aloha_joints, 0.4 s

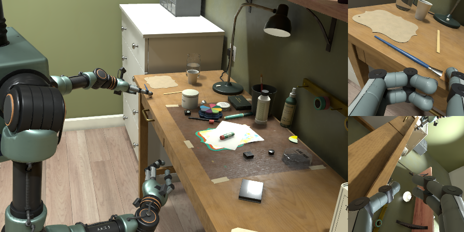R joints -15 -1 96 -73 49 29, 487 -66 12, 69 72 12, -55 41 73, 19, tips 0 -18 146, 12 17 147, -12 17 147. L joints 35 33 41 74 -28 50, 739 560 7, 90 3 -43, 14 -97 22, 37, tips 0 75 145, 12 22 97, -12 22 97. Torso joints 582. Camera -107 -1015 741, 50 75 -43, 84 -54 4
[0.618, 0.575, 0.716, 1.293, -0.484, 0.871, 0.29, 0.000, 0.075, 0.145, 0.012, 0.022, 0.097, -0.012, 0.022, 0.097, -0.257, -0.010, 1.670, -1.272, 0.850, 0.498, 0.15, 0.000, -0.018, 0.146, 0.012, 0.017, 0.147, -0.012, 0.017, 0.147, 0.582]

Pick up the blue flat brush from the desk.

[0.635, 0.565, 0.664, 1.348, -0.473, 0.793, 0.29, 0.000, 0.076, 0.146, 0.012, 0.022, 0.098, -0.012, 0.022, 0.098, -0.257, -0.010, 1.669, -1.271, 0.850, 0.497, 0.15, 0.000, -0.018, 0.145, 0.012, 0.017, 0.146, -0.012, 0.017, 0.146, 0.582]
